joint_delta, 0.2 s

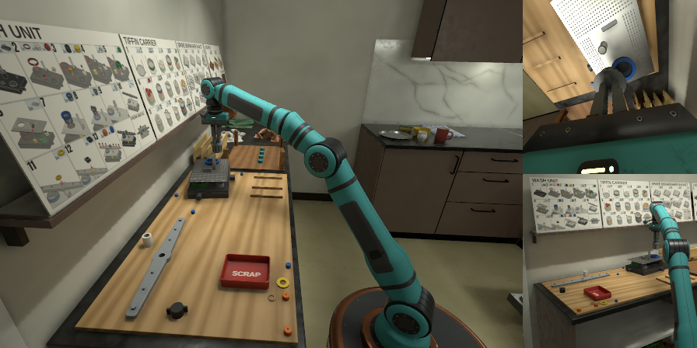R joints 34 33 42 -2 104 64, 792 -505 219, -1 -3 -100, 99 -14 0, 9. Camera 575 646 579, 1 -91 -42, -100 -2 2

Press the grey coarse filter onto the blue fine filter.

R503543464514499446491
